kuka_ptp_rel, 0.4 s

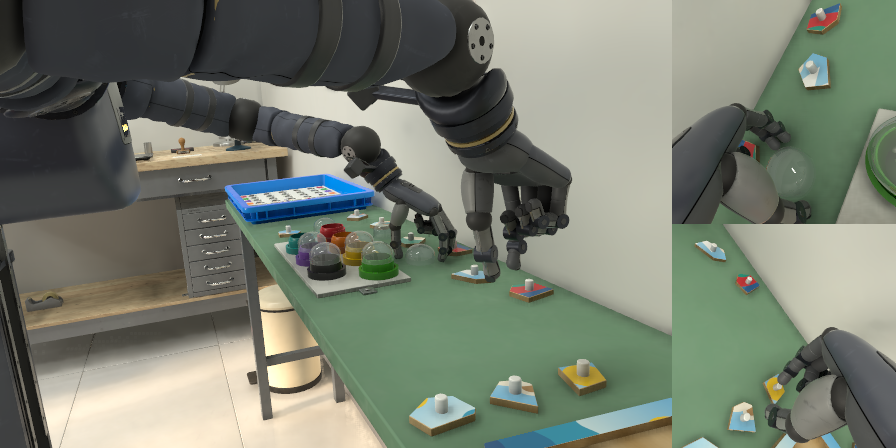R joints 108 90 -114 114 88 -47 -1, 470 -390 137, 0 0 -100, 91 42 0, 12, tips 15 28 124, 15 66 125, 7 44 74, -10 41 66, -21 39 60. L joints 71 31 -90 90 55 -47 31, 590 49 18, 0 0 -100, -79 61 0, 64, tips 15 -7 125, 24 -86 126, 7 -86 126, -10 -40 66, -22 -39 59. Torso joints 665. Base. Camera 179 -829 301, 27 94 -22, 95 -30 -8

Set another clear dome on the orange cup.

R: GRIP(12.7)
L: GRIP(51.0)
L: SET_thumb({thumb_x 0.1, thumb_y -6.8, thumb_z 0.0})
L: SET_index({index_x 0.0, index_y 6.6, index_z 0.0})
L: SET_middle({middle_x 0.0, middle_y 9.9, middle_z 0.0})
